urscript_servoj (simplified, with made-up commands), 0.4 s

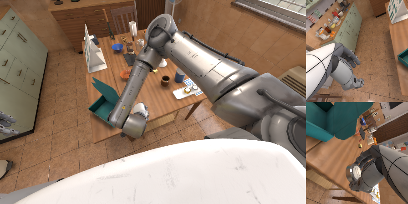R joints 94 9 -109 121 -128 102 -54, 388 -36 173, 10 -39 -92, 99 9 7, 49, tips 13 18 134, 26 84 136, 6 83 135, -11 47 60. L joints 91 122 -89 144 -113 75 -94, 361 440 387, 0 -1 -100, -77 -64 0, 43, tips 14 -21 134, 25 -80 135, 7 -80 135, -11 -81 132. Torso joints 819. Base. Head -15 58. Camera 121 -15 743, 51 -14 -85, -26 -97 0
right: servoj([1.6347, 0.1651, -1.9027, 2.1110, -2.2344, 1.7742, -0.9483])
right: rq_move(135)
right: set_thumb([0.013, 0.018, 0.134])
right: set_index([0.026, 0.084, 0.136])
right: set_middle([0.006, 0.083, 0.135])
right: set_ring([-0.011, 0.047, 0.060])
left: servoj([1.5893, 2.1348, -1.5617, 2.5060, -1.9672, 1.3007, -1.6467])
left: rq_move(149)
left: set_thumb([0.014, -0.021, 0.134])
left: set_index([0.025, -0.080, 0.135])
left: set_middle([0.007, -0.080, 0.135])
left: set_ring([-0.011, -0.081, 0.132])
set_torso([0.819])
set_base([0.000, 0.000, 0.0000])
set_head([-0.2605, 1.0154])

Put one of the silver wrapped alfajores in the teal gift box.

right: servoj([1.6801, -0.0241, -1.8460, 2.0039, -2.2514, 1.7428, -1.0593])
right: rq_move(171)
right: set_thumb([0.012, 0.034, 0.131])
right: set_index([0.025, 0.074, 0.134])
right: set_middle([0.006, 0.076, 0.134])
left: servoj([1.5901, 2.1304, -1.5610, 2.5060, -1.9673, 1.3030, -1.6428])
left: set_index([0.025, -0.081, 0.135])
left: set_middle([0.006, -0.081, 0.135])
set_base([0.000, 0.000, 0.0003])
